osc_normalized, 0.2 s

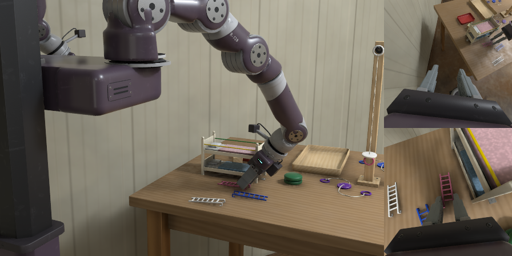R 502 -262 22, 8 61 -79, 99 -12 0, 27. L 400 201 281, 55 -33 -77, -56 -83 -5, 48. Base. Camera -737 -705 480, 87 43 -22, 44 -90 0

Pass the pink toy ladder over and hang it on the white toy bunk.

[-0.007, 0.004, 0.043, 0.000, 0.000, 0.000, 0.55, 0.004, -0.042, -0.014, 0.007, 0.004, -0.035, -0.02, 0.000, 0.000, 0.000]
